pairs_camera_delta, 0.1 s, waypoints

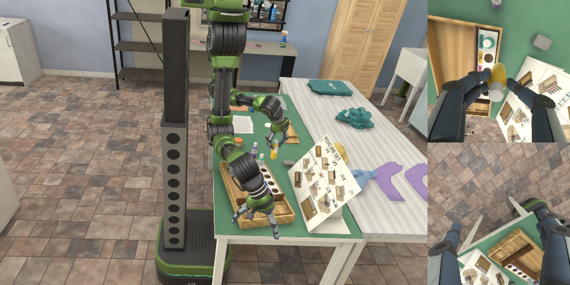R 140 283 1018, -7 83 56, -89 -31 35, 126, tips 0 -75 146, 12 74 147, -12 74 147. L 313 14 1521, -6 84 54, 96 -9 25, 23, tips 0 20 145, 12 -21 146, -12 -20 147. Base. Camera 1866, 7 -83 -56

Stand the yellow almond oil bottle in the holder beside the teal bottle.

R: position x=+0 y=+0 z=+0 rotation rx=-0.1 ry=+0.0 rz=+0.0 | L: position x=-38 y=+43 z=+19 rotation rx=-0.5 ry=+0.1 rz=+0.4 grip=-14 thumb thumb_x=+0 thumb_y=-13 thumb_z=-4 index index_x=+0 index_y=+9 index_z=-3 middle middle_x=+0 middle_y=+11 middle_z=-4 | base forward=+0 left=+0 turn_left=+0.0
